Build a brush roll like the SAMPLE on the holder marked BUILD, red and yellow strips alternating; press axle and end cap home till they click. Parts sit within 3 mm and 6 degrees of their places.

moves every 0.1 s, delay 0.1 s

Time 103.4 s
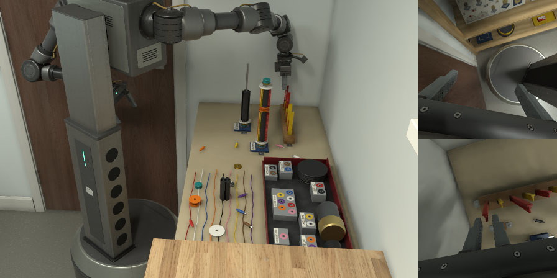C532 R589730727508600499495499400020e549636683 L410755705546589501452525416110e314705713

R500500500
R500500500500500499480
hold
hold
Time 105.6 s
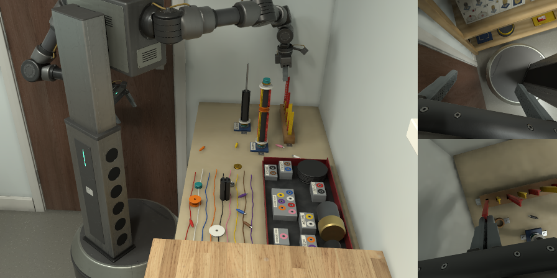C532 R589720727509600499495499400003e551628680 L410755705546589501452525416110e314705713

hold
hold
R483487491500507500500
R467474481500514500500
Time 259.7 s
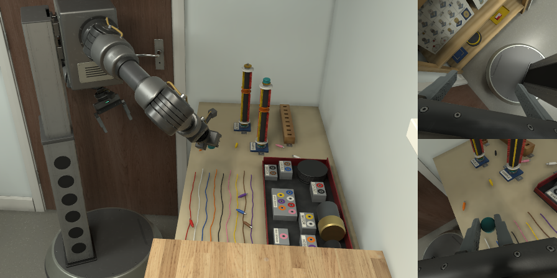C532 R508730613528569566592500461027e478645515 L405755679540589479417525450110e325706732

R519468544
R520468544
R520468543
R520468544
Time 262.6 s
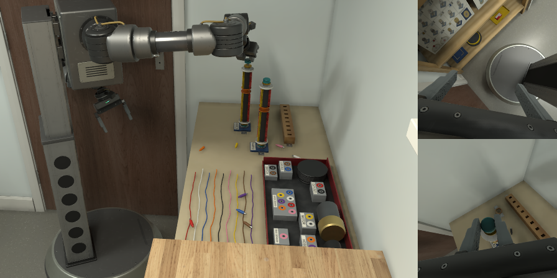C532 R543681693528570566592500461027e516621585 L405755680540589478417525450110e325706732

R500507498
R500508500
R500506501
hold
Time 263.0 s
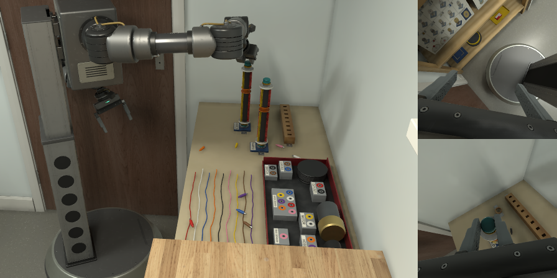C532 R543683692528569566592500461027e516623586 L405755679540589478417525450110e325706732

hold
R500503500500500500513
hold
hold
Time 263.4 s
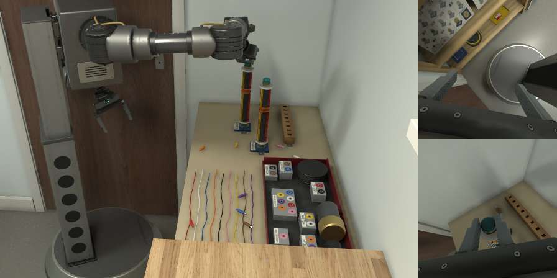C532 R543684692528569566592500461040e516624585 L405755679540589478417525450110e325706732

hold
R499494500503500499500
R499485499509500496500
R500483497511500496460
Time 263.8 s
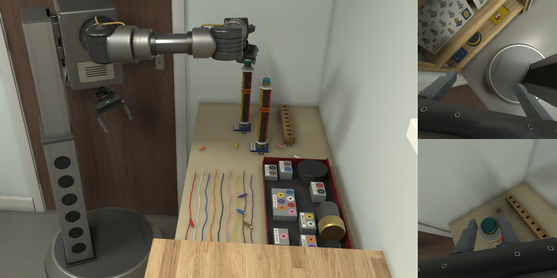C532 R543682693529567568592500461040e516624585 L405755680540589478417525450110e325706732

R500490497
R500497499502500499500
hold
hold
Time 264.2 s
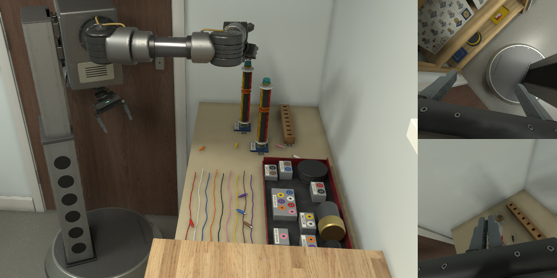C532 R543679692531560573592500461000e516626579 L405755679540589479417525450110e325706732

hold
R500501499
R500505499
R500509500
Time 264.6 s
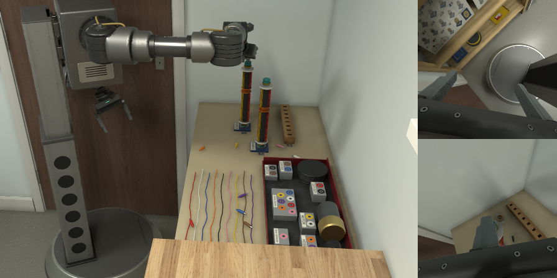C532 R543680692531560573592500461000e516626579 L405755679540589479417525450110e325706732

R500512501
R500514500
R500519498
R501522498
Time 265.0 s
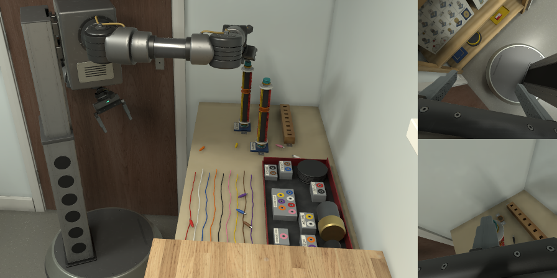C532 R542681692532558575592500461000e516629579 L404755679541589479417526450110e325705732

hold
hold
hold
R500501499e502488506
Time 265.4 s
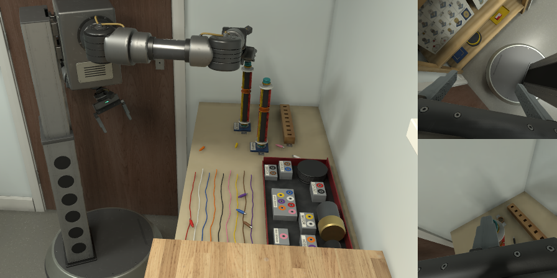C532 R542681693533557576592500461000e516630578 L404755679541589479417526450110e325706733

R497484498496500502540e500476503
R492473487497500502540e498474490
R484472470499500501540e494478469
R478476456499500500540
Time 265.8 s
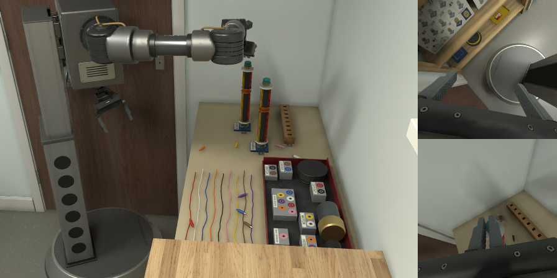C532 R540675689531560573592500461015e515624578 L406755680540589478417525450110e325706733

R478480451500500500540
R480482452500500500540
R483485457500499500529
R488490473
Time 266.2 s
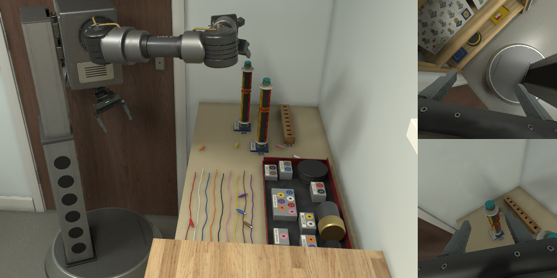C532 R531666668532560574592500461079e509617555 L405755679540589478417525450110e325706732

R494496488
hold
R501500501
hold
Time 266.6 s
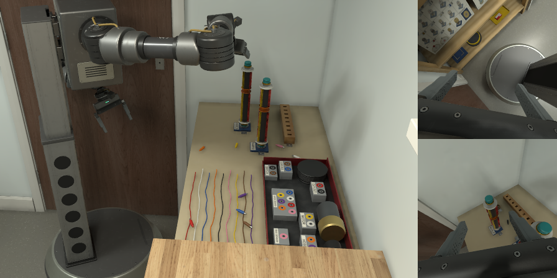C532 R529665665531560574592500461080e508617552 L405755679540589478417525450110e325706732

hold
hold
hold
hold
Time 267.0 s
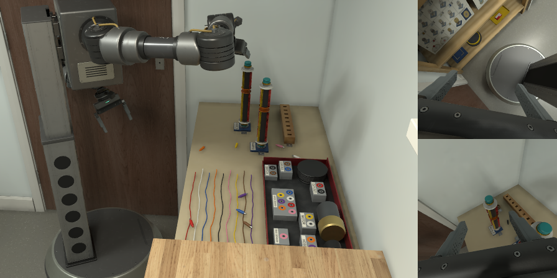C532 R529665665531560574592500461080e508617552 L405755679540589479417525450110e325706732

hold
hold
hold
hold
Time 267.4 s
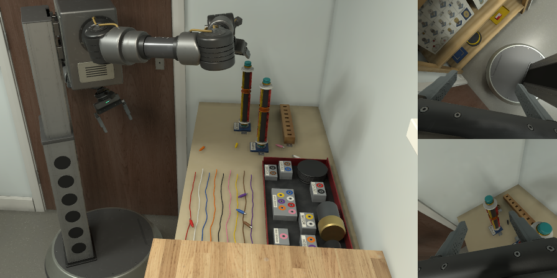C532 R530665665531560574592500461080e508617552 L405755679540589478417525450110e325706732

hold
hold
